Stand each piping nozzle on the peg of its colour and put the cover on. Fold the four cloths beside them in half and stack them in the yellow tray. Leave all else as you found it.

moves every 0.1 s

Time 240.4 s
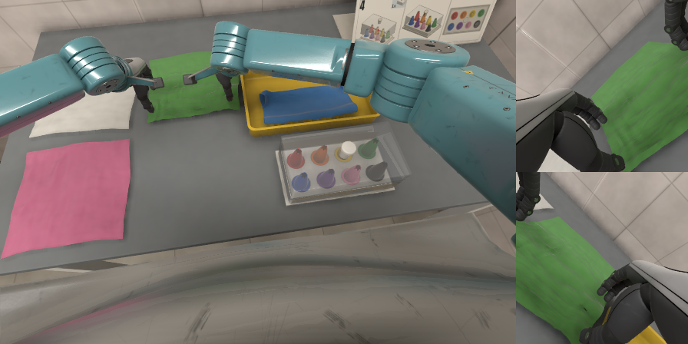C566 R475620365499600502481498598055t515512624i521581625m504582625e548561312 L428619355499600502519502402054t515487625i522418625m504418626e386559275 E491566

R500508502 L500508503
R500508502 L500508503
R499508502 L500508502
R499508502 L500508502
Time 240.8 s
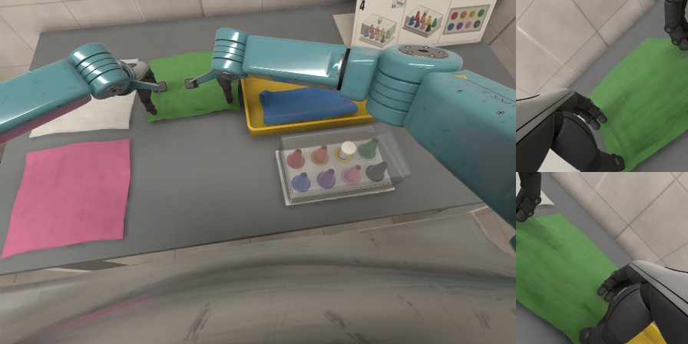C566 R475623366499600502481498598054t515512624i521581625m504582625e546562311 L428622356499600502519502402054t515487625i522418625m504418626e387560275 E491566

R499508502 L500508502499500500500
R500508502499500499500 L499508502
R500507502 L499507502
R500504502500500500500 L500505501
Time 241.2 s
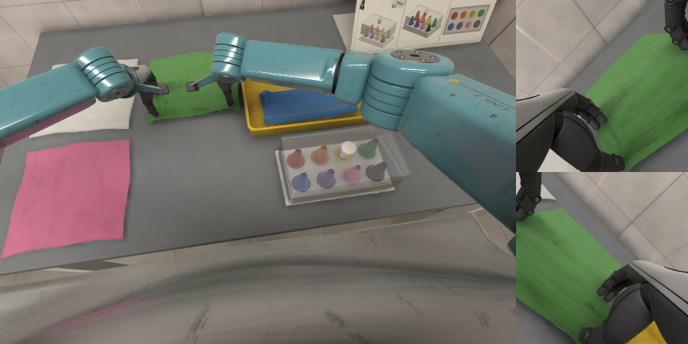C566 R475627367500600501481499598054t515512624i521581625m504582625e544564310 L427626357499600501519501402054t515487625i522418625m504418626e389561276 E491566

R500503501 L500503501
hold
hold
hold
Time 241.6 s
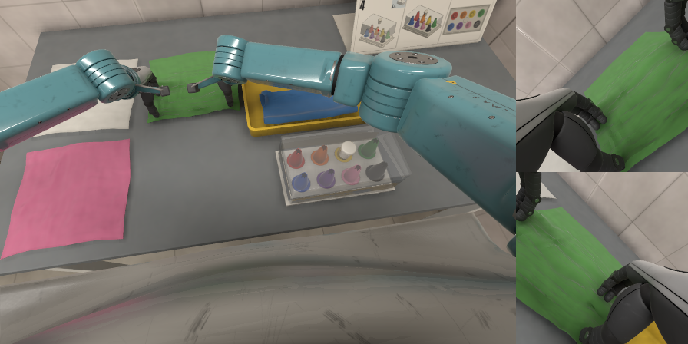C566 R475627367500600501481499598054t515512624i521581625m504582625e544564310 L427627358499600501519501402054t515487625i522418625m504418626e389562276 E491566

R499501500 L500501500
R500502500 L500502500
R500504500 L500504500
R500505500 L500504500
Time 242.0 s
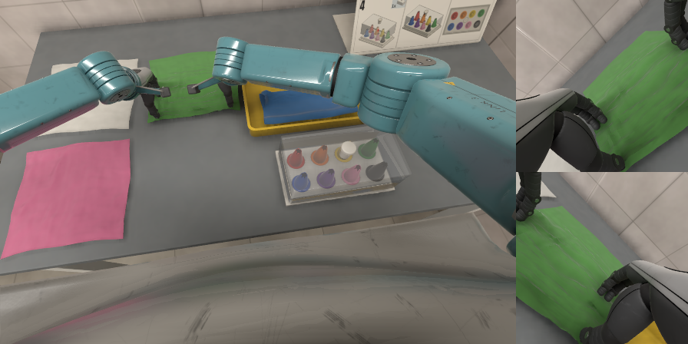C566 R475628367500600501481499598054t515512624i521581625m504582625e544564310 L427628358499600501519501402054t515487625i522418625m504418626e389562276 E491566

R500505499 L500504500
R500504500 L500505500
R500504500 L500505500
R500505500 L500505500
